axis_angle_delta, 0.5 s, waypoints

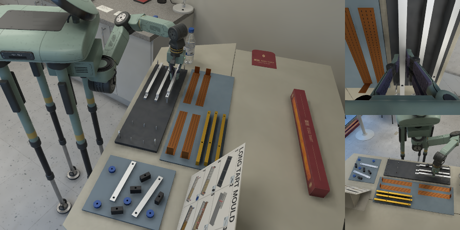R 582 91 80, 0 0 -100, -97 26 0, 14. Base. Camera 509 -1084 933, 5 72 -69, 100 -1 5

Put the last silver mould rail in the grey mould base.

position: 0.0 0.0 -0.5; rotation: -0.59 0.80 0.01 0.1; gripper: 0.0
base: 0.0 0.0 0.0
